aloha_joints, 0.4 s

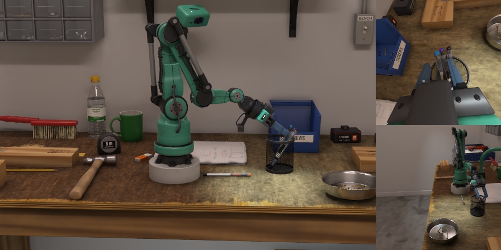R joints -18 -3 154 -7 38 9, 308 87 995, 77 18 -61, 22 -97 0, 34. Camera 168 -1687 1456, -7 97 -24, 100 7 -1
[-0.317, -0.051, 2.683, -0.117, 0.661, 0.151, 0.45]

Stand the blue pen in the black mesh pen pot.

[-0.320, -0.105, 2.625, -0.120, 0.662, 0.155, 0.45]
